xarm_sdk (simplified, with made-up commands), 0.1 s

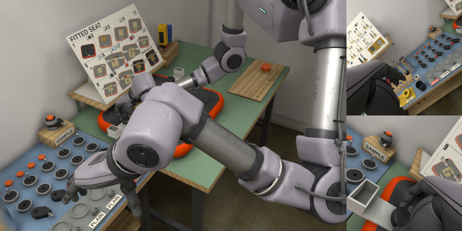R 418 -323 76, 0 1 -100, 66 -75 -1, 31, tips 16 23 124, 23 70 125, 5 68 125, -12 43 56, -28 41 51. L 475 325 405, 6 7 -100, -74 67 0, 96, tips 15 12 123, 26 -105 124, 5 -106 125, -16 -106 122, -40 -102 103. Base. Camera 427 719 893, -15 -77 -62, -98 21 -3
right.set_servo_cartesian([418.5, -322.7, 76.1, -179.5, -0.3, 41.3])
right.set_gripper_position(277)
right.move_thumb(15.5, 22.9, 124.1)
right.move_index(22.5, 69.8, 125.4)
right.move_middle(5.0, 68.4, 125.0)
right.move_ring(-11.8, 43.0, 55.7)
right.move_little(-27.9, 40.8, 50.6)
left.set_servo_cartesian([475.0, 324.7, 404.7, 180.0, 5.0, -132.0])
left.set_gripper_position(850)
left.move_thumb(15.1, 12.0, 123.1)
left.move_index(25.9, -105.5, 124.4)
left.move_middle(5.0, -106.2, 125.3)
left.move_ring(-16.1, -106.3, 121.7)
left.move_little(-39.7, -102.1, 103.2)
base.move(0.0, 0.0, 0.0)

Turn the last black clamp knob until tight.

right.set_servo_cartesian([417.2, -323.4, 76.1, -179.8, 0.1, 12.8])
right.set_gripper_position(144)
right.move_thumb(19.4, 53.4, 113.2)
right.move_index(21.5, 52.2, 120.3)
right.move_middle(5.0, 53.5, 119.2)
right.move_ring(-11.7, 43.0, 55.7)
right.move_little(-27.7, 40.8, 50.5)
left.set_servo_cartesian([474.8, 324.6, 404.6, 180.0, 5.0, -132.0])
left.move_thumb(15.0, 11.9, 123.1)
left.move_index(25.9, -105.4, 124.4)
left.move_little(-39.7, -102.0, 103.2)
base.move(0.0, 0.1, 0.0)
